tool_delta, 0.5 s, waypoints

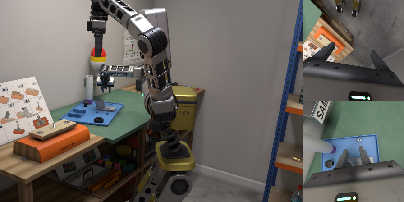R -268 572 2167, 1 79 61, 100 -1 -1, 34. L -192 181 1270, 0 100 0, 10 0 -100, 110. Base. Camera 696, 2 28 96, 100 -7 0

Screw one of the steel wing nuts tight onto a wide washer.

R517525579485501520500 L500500500 B500500500
